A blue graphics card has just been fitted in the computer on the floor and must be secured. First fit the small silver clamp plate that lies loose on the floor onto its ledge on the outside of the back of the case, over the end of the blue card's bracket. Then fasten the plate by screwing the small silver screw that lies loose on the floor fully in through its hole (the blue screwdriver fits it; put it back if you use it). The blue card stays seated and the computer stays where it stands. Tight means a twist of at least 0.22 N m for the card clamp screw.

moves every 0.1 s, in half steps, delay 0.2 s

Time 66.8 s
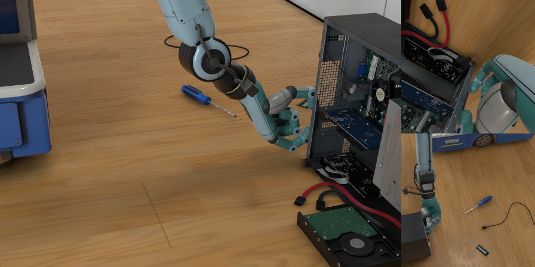C529 R560622492597505524495600500022t519528628i520583630m507553576r488550568l474549562e453493481

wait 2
Rt501503499
Rt501502499i500496499m500499502r500500501l501500501
Rm500499503r500499502l501499502
Rm500499503r500499503
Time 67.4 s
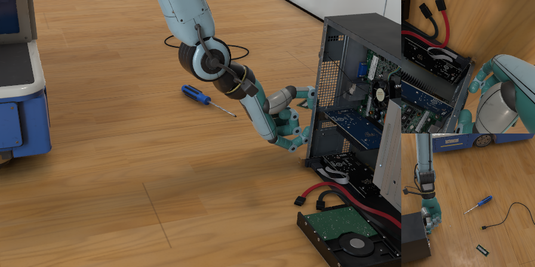C529 R560622492597505524495600500022t520528628i520583630m507553577r488550568l474549562e453493481

Rm500500502l501499502
hold
R502500501
hold
hold
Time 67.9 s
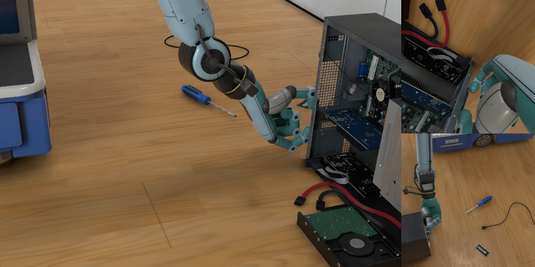C529 R560622492597505524495600500021t520528628i520583630m507552580r488549571l475547565e453493481

hold
hold
hold
R502500501
